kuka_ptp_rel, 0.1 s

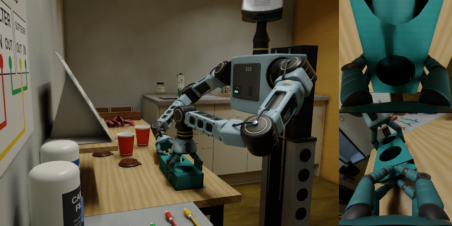R joints 32 64 -71 94 150 -50 -2, 387 -146 43, 3 94 -35, 92 -16 -35, 3, tips 19 -10 131, 19 9 131, -19 10 131, -19 -8 130. L joints 47 25 -70 105 -128 98 -111, 391 50 36, 1 0 -100, -100 3 -1, 100, tips 18 58 132, 19 -59 132, -19 -59 131, -19 58 132. Torso joints 675. Base. Camera 751 1012 415, -30 -94 -15, -95 30 1

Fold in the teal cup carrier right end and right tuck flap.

R: PTP_REL {A1 0.01, A2 -0.02, A3 0.19, A4 0.27, A5 -0.27, A6 0.15, A7 0.43}
R: GRIP(6.1)
R: SET_ring({ring_x 0.0, ring_y -1.3, ring_z 0.4})
L: GRIP(85.5)
